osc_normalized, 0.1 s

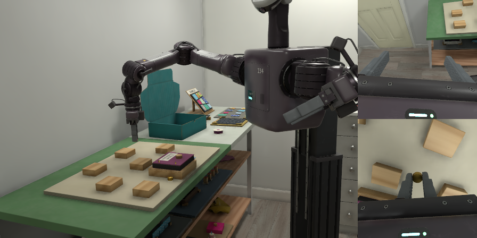R 520 -341 112, 0 0 -100, -27 -96 0, 19. L 319 500 332, 76 -42 -49, -58 -78 -23, 110. Base. Camera 738 1137 491, -26 -94 -20, -96 28 -5

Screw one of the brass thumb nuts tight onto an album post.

[-0.008, 0.034, 0.001, -0.001, 0.001, 0.118, 1.00, 0.000, 0.000, 0.000, 0.000, 0.000, 0.000, -1.00, 0.000, 0.000, 0.000]
